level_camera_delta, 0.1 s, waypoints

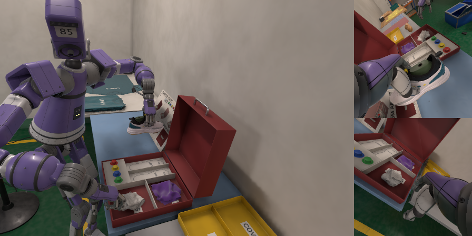R -191 688 586, -1 100 0, 90 1 43, 70, tips 15 4 125, 23 89 126, 6 90 126, -10 40 66. L -123 606 1148, -12 98 13, -41 -17 90, 37, tips 15 -21 124, 21 -72 125, 4 -75 124, -12 -75 121. Base. Camera 806, 4 44 90, 99 -10 0

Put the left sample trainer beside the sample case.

R499500501499499501499t500500500i500500500r500500501 L499498500499501499485t501465488i500522493m500509497r500505499 B506472430
